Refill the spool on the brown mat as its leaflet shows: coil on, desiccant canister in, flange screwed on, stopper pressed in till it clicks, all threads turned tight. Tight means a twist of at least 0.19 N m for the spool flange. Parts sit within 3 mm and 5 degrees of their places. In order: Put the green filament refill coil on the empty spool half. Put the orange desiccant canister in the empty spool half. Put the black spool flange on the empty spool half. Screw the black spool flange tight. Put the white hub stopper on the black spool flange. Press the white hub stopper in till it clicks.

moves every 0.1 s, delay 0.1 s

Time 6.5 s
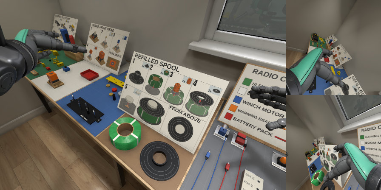C540 R576560315408530526523486596097t515488623i521606624m504606625r487607622l472604602e589603217 L449534344550531581583509445096t515512623i521394624m504394625r487393622l472396602e411591256

hold
hold
hold
hold
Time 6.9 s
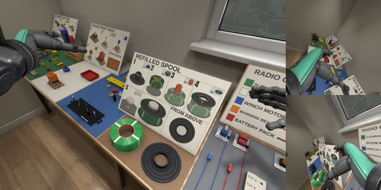C540 R576560315408530526523486596097t515488623i521606624m504606625r487607622l472604602e588603217 L449534344550531581583510445096t515512623i521394624m504394625r487393622l472396602e410591257

hold
hold
hold
hold
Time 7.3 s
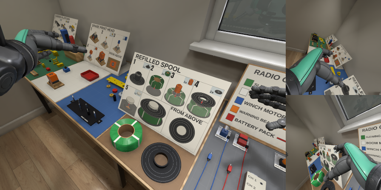C540 R576560315408530526523486596097t515488623i521606624m504606625r487607622l472604602e589603217 L449534344550531581583509445096t515512623i521394624m504394625r487393622l472396602e410591257

Li500499500
Lt500505498i500493497m500497498r500499500
Lt500513493i500485492m500489494r500493496l500497498
Lt500519488i500480487m500483489r500487492l499491494
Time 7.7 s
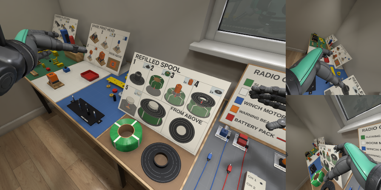C540 R576560315408530526523486596097t515488623i521606624m504606625r487607622l472604602e588603217 L449534344550531581583510445096t515515622i521392623m504392624r487392621l472396602e410591257

Lt500518487i500482486m500483488r500485489l498483486
Lt499512489i500489490r500485488l498483484
Lt500506494i500494494m500492493r500490492
Lr500493494l499495493
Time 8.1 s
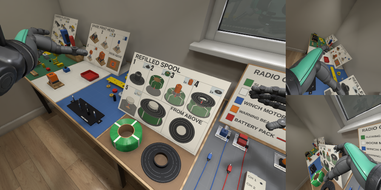C540 R576560315408530526523486596097t515488623i521606624m504606625r487607622l472604602e588603217 L449534344550531581583510445096t515535608i521372609m504373611r487374608l470378587e410591257

hold
Li500500499
Ri501500500r500495501 Ll500501501
Rm501500500r500472499l501485506
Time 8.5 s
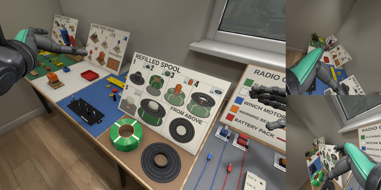C540 R576560315408530526523486596097t515488623i521606624m504606625r487607622l472604602e588603217 L449534344550531581583510445096t515536606i521370607m504370608r487370604l469375583e410591257

Ri502500500m502500500r501440477l505454502
Rr502442452l507437477 Ll500500501
Rr505468448l506454454
Rr502494469l504483458
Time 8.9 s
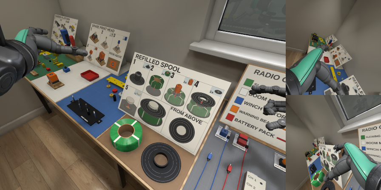C540 R576560315408530526523486596097t515488623i523605624m506606625r490541587l477545593e588603217 L449534344550531581583510445096t515536606i521370607m504370608r487370604l469376584e410591257

Rr500500490l501499481 Ll500499499
Rr500500498l500502495
R501500502t500504501i500493501m500496500r500500498l501501497 L501502500
R505502508499500498500t500505501i500492501m500495500 L503507499499501501500
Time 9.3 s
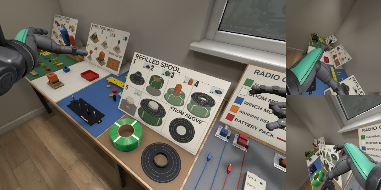C540 R576560315408530526523486596097t515488623i523605624m506606625r490540567l478539562e588603217 L449534344550531581583510445096t515536606i521370607m504370608r487369604l469375584e410591257

R510504517497501496500i501493501m500495500r500500499 L508516498497503502500
R517508529496502494500t500506500m500495500 L513527498495506504500
R521510539495502492500i500499500m500495500 L517536498494507505500
R523512546494503490500t500507501i500497500m500497500 L520542497493508506500e494507480
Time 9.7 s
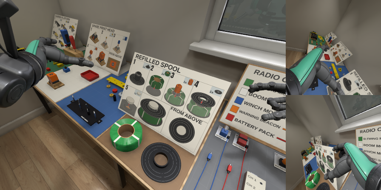C540 R581563324411537526523488597088t515495624i524597626m506599625r490540566l479539560e594601222 L453542343553537577580510440096t515536606i521370607m504370608r487369604l469375584e410593254

R521514550493503489500t500501500i500500499m501498500 L522545496493509507500e493505481
R515516553493504489500i500501500 L522547496492509507500e495505482
R507518554493503489500m500499500 L521547497492509507500e497505485
R498520553494502490500 L521546497492509507500e498503487
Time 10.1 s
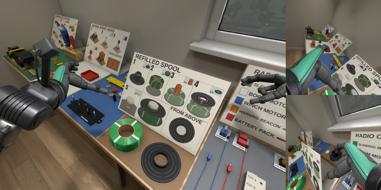C540 R589570345418552524525494597084t515498624i524597625m507597625r490540566l479539560e606591236 L462562341557549565571510430096t515536606i521370607m504370608r487369604l469375584e408596246

R489522552495501492500 L522547496492509506500e498503490
R480522550496501493500 L522547496492509506500
R475523547496501493500 L522547496492509507500
R472523545496500493500 L522546497492510507500
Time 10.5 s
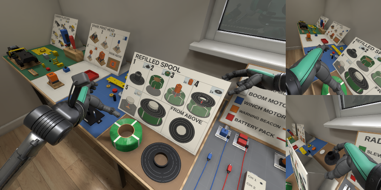C540 R584579366425563520525499597085t515497624i524597626m506596625r490540566l479539560e610583252 L472582340560562551560508420096t515536606i521370607m504370608r487369604l469375584e408598241

R471526544496500494500 L522546497492509507500
R473530543496501493500 L522546496492509507500e504502502
R476535541497502492500 L520543496493508506500e504501503
R480539538498505491500 L515536497494507505500
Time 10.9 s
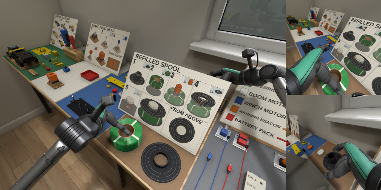C540 R574591384431571515525503597085t515497624i524597626m506596625r490540566l479539560e602581269 L481601338559573536548504412096t515536606i521370607m504370608r487369604l469375584e410599241

R484540534499506490500 L511527498495505504500
R488537528499506490500 L506517499497503502500
R492531521500505492500 L502509500498502501500
R495521513500504495500 L500504500
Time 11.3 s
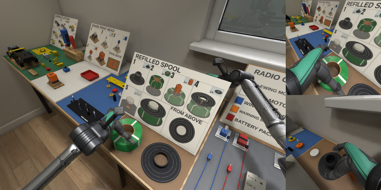C540 R569608397442580518532502595085t515497624i524597626m506596625r490540566l479539560e591579280 L485612337558577527542500409096t515536606i521370607m504370608r487369604l469375584e411600242

R497512507
R498506503500501498500
hold
R499500501
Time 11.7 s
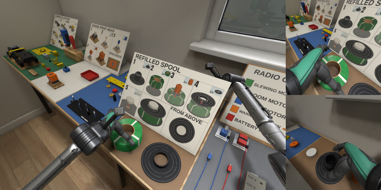C540 R568613400446582519534501594085t515497624i524597626m506596625r490540566l479539560e587579283 L485613337557578526542500409096t515536606i521370607m504370608r487369604l469375584e411600242

hold
hold
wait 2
R498503502 L500506499
R497507504 L500512499
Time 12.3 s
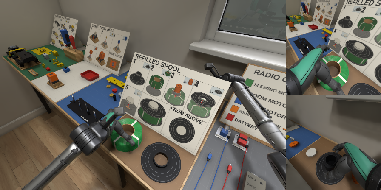C540 R568613400446582519534500594085t515497624i524597626m506596625r490540566l479539560e587579283 L485613337557577526542500409096t515536606i521370607m504370608r487369604l469375584e411600242

R497512504 L500517499
R498514502 L500518499
R499511501 L500515499
R499506500 L500509500
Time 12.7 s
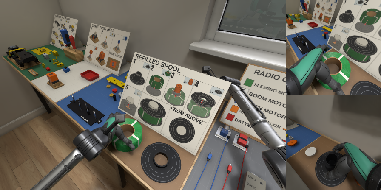C540 R567618402446582519534500594085t515497624i524597626m506596625r490540566l479539560e584579284 L485620337557578526542500409096t515536606i521370607m504370608r487369604l469375584e412601239

R500503500 L500505500
L500503500500500501500
hold
L500502500t498499500
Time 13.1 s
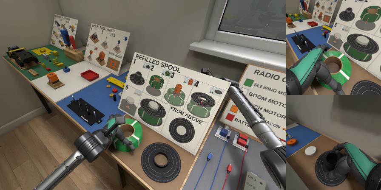C540 R567619402446582519534500594085t515497624i524597626m506596625r490540566l479539560e584579285 L485621337557578526542500409096t517537606i521370607m504370608r487369604l469375584e412601239

Lt497499500
hold
Rt500504500i500498500m500497500 Lt497497503i500503503m500503503r500502503l501503503
R501500500t500510500i500493500m500492500 L500500500t498491508i500508507m500508507r500508507l502507508
R501501501t500513500i500489500m500488500 L500499500t498488510i500511510m500512510r500512510l502509510
Rt500513500i500489500m500488500 Lt499488509i500512509m500512509r500513509l502508508
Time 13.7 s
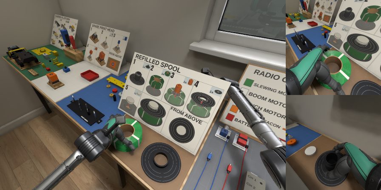C540 R567619402446582519534500594077t515502624i524594626m506593625r490540566l479539560e584579285 L485621337557578526542499409096t516535608i521374610m504373611r487372607l470378587e412601239

Rt500505500i500489500m500490500 Lt499491506i500513508m500512508r500512508l501510509
Rt500499500i500496500m500495500 Lt499496502i500504501m500500498r500503502l500503503
Rt500507500 L501502500t497497500
Rt501527496i499491499m500490498r500500498l500500498 Lt496496501
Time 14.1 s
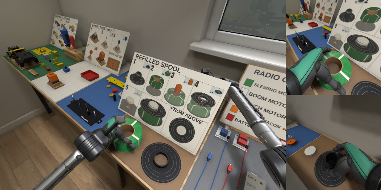C540 R567619402446582519534500594059t515509624i524582626m506582626r490540566l479539560e583579285 L485620337557578527542500409096t518530613i521381617m504382619r487385617l472389598e412601239

Rt503544489i498482497m500482495r500500497 Lt496493504i500507504m500504503r501502501l500503502
Rt504547485i498478496m500478493r500500497l500500497 Lt498495503i500508505
Rt504545486i498477496m500476493r500500497 Lt497497502i500510505m500506503r501504501
Rt503541488i498479496m499478494r500500497l501501498 Lt496496502r501504502
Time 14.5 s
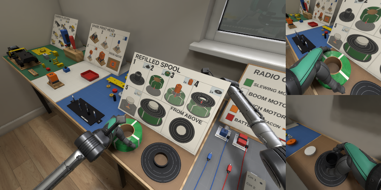C540 R567619402446582519534500594054t515513624i524582626m506582625r490540563l479539557e583579285 L485620337557578527542500409096t517526615i521380616m504381618r487383616l472391599e412601239

Rt502535491i498483497m499481495r500500497l501501498 Lt496495502i500510504
R500499500t502527495i499487499m500485497r500500497l500501498 L500501500t496494502
R501494500t502526495l500500498 L500496500t495494502i500511505m500505502r501505502
R501488500m500486497r500501497l500500498 L500490501
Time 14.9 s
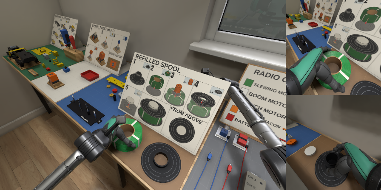C540 R567619402446582519534500594055t515513624i524582626m506582625r490540559l479541554e583579285 L485620337557578527542500409096t517524617i521380616m504381618r487383616l472391599e412601239

R501484499i499487498l500501498 L500484501t496494502i500513505m500507502r501507502e496496506
R501484498t502530494i498485498m500484496l500501498 L500482500
R501489499t502533492i498485497m500482495r499501499 L500487498t500493503i500514506m501508502r501508503
Rt502534492i498484498 L500493499
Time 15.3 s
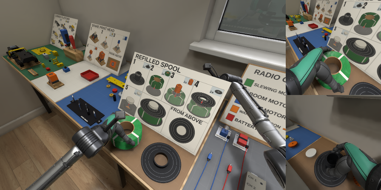C540 R568613402446582519534500594054t516513624i524581625m506582625r490541557l478541552e585579284 L485616337557578526542500409096t514523617i521381616m504381618r487383616l472391599e412600241

Rr499502499 Lt500491503i499515506m500509502
Ri499485498
Lt499489504i499516506r501508503
R500498499
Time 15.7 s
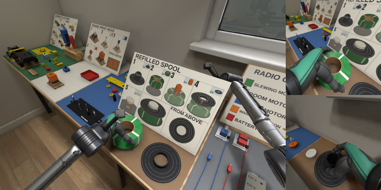C540 R568613402446582519534500594054t515513624i524581625m506582625r490543556l478541551e585578284 L485615337557578526542500409096t516523617i521381617m503382618r487384617l472391599e411600241

Lt498488504i500517506m501509502r501509503
R500499499 L500498499t497487504i500518506m501510502
Lt497486505
hold
L499498499t498484506i499519507m500511503r502510503
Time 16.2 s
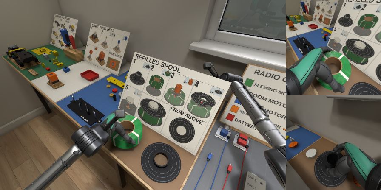C540 R568613402446582519534500594054t515513624i524581625m506582625r490543556l478541551e585578284 L485615337557578526542500409096t515524617i521382617m504382618r487384617l472391599e412600241

hold
R501495499 L496496500t499482506i499520507
R503488498 L492492500
R506475496501499501500 L483485501500499500500t498479506i500520506m501511502
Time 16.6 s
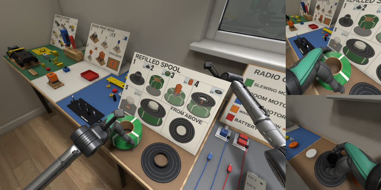C540 R568612401446582519534500594054t515513624i524581625m506582625r490543556l478541551e585578284 L484614337557578526542500409096t515525617i521383617m503383619r487385617l472391599e411600241

R509461494501498501500 L475479502
R511451493501497501500 L468474503501499499500t498478507i499522507
R512445492500497501500 L467473503500499499500t498478507i499523507m501513503r501511504
R513443492500496501500 L467473503500498500500e478483499
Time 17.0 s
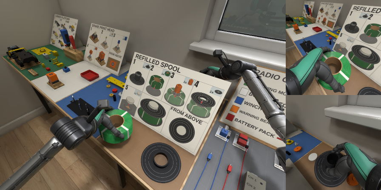C540 R572596399445581519532500595054t515513624i524581625m506582625r490543556l478541551e590576283 L474606338557577527543500410096t516524617i521382617m504382619r487385617l472391599e405596240

R513442492500496501500 L467473504500498500500t498476507i499524507e478482499
R511443490500496501500t502533492m500483496 L466473503t498474507r502512504
R506443488500497501500 L466474503500499500500
R499444484500497500500 L467477503500498500500t498473508i499526508m500514503r502513504
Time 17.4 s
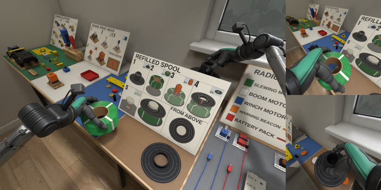C540 R576572395443580516527500596054t515513624i524581625m506582625r490543556l478541551e594568285 L460595339557577528544500410096t516524617i521383617m504383619r487385617l472391599e396589239

R491446480500497499500 L468484503501498499500t498472508
R482450476500497498500 L474495502
R474454473500498498500 L486507500500499500500
R468460471500498497500 L496510500
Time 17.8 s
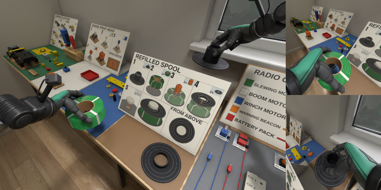C540 R571551387444581514523499597054t516513624i524581625m506582625r490543556l478541551e597562286 L449591341557577530546500411096t516524617i521383618m503383619r487386618l472391599e390583236

R464466470499498497500 L500506499
R460472469499498497500e499494503 L500500499
R456479467
R454489466500499498500
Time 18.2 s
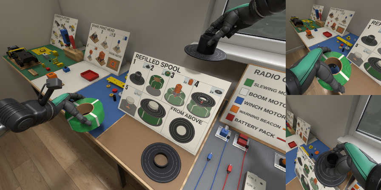C540 R556537374447584513521499598054t516513624i524581625m506582625r490543556l478541551e597559287 L448594340557577530547500412096t516524617i521383618m503383619r487386618l472391599e390584234

R452498466 Lt498471508m501514503r502514504
R452508468499498499500
R452516470
R454523474
